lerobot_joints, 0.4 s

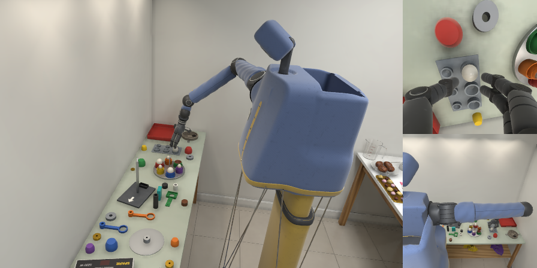R joints 55 87 -95 92 -37 -1 20, 534 -779 856, 22 5 -97, 27 96 11, 46, tips 0 -35 176, 15 33 178, -15 33 178. Torso joints 922. Base. Camera 407 1218 1979, -3 -89 -46, -100 -1 8
{"j1.pos": 55.0, "j2.pos": 86.6, "j3.pos": -94.8, "j4.pos": 91.6, "j5.pos": -37.3, "j6.pos": -1.2, "j7.pos": 19.9, "grip.pos": 30, "thumb_x.pos": 0.0, "thumb_y.pos": -34.6, "thumb_z.pos": 176.2, "index_x.pos": 15.2, "index_y.pos": 33.5, "index_z.pos": 178.1, "middle_x.pos": -15.2, "middle_y.pos": 33.3, "middle_z.pos": 178.4, "t1.pos": 921.8, "forward.pos": 0.0, "left.pos": 0.0, "turn_left.pos": 0.0}

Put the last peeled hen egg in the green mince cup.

{"j1.pos": 53.4, "j2.pos": 85.2, "j3.pos": -95.4, "j4.pos": 90.2, "j5.pos": -34.9, "j6.pos": -1.3, "j7.pos": 19.7, "grip.pos": 30, "thumb_x.pos": 0.0, "thumb_y.pos": -35.4, "thumb_z.pos": 176.1, "index_x.pos": 15.2, "index_y.pos": 33.5, "index_z.pos": 178.1, "middle_x.pos": -15.2, "middle_y.pos": 33.2, "middle_z.pos": 178.5, "t1.pos": 921.9, "forward.pos": 0.0, "left.pos": 0.0, "turn_left.pos": 0.0}
